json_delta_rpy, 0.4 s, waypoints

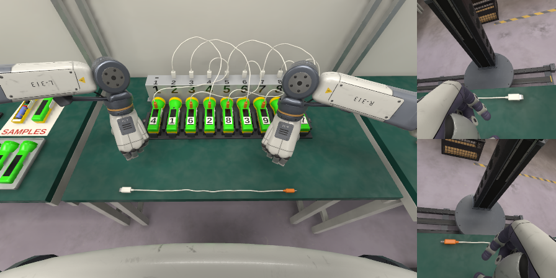R 393 -215 135, 16 -27 -95, -85 45 -27, 9, tips 15 29 124, 15 64 125, 6 43 74, -10 40 66, -21 39 59. L 410 238 135, 16 29 -94, 85 45 28, 14, tips 15 -26 124, 15 -66 126, 6 -44 74, -10 -40 66, -21 -39 59. Base. Head 0 55. Camera 122 0 604, 57 0 -82, 0 -100 0

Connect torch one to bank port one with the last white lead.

{"right": {"position": {"x": -33.4, "y": -29.8, "z": -36.0}, "rotation": {"roll": -14.6, "pitch": 17.2, "yaw": 13.5}, "thumb": {"thumb_x": -0.1, "thumb_y": 0.1, "thumb_z": -0.2}, "index": {"index_x": -0.4, "index_y": -0.4, "index_z": -0.2}, "middle": {"middle_x": -0.1, "middle_y": -0.1, "middle_z": 0.0}, "little": {"little_x": 0.2, "little_y": 0.0, "little_z": 0.7}}, "left": {"position": {"x": -45.7, "y": 13.1, "z": -34.6}, "rotation": {"roll": 13.9, "pitch": 17.1, "yaw": -14.2}, "thumb": {"thumb_x": 0.1, "thumb_y": 0.1, "thumb_z": 0.0}, "index": {"index_x": -0.3, "index_y": -0.4, "index_z": 0.0}, "middle": {"middle_x": -0.1, "middle_y": 0.1, "middle_z": 0.0}, "ring": {"ring_x": 0.0, "ring_y": 0.0, "ring_z": -0.7}, "little": {"little_x": 1.0, "little_y": -0.4, "little_z": -0.6}}}
